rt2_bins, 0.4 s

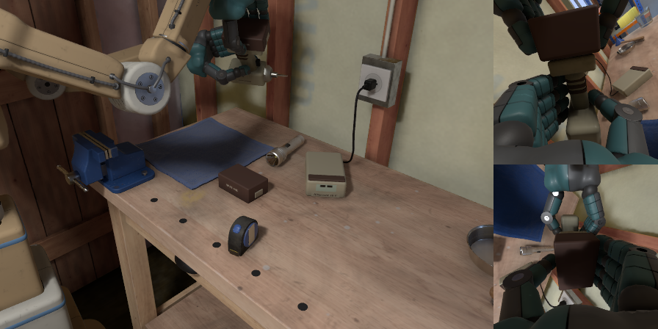R 721 -71 359, 55 34 -76, 61 47 64, 68, tips 0 -49 180, 43 46 183, 14 46 183, -14 46 183, -43 46 183. L 761 -13 267, 63 -78 0, -59 -48 -66, 37, tips 0 37 180, 43 -25 184, 14 -25 184, -14 -25 184, -43 -26 184. Camera 73 -1015 621, 49 71 -50, 82 -57 -1

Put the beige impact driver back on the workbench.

0 128 128 128 128 128 128 167 128 128 128 128 128 128 128 128 128 128 128 128 128 128 128 128 129 128 128 128 128 157 128 139 128 128 115 128 128 115 128 128 115 128 128 116 128
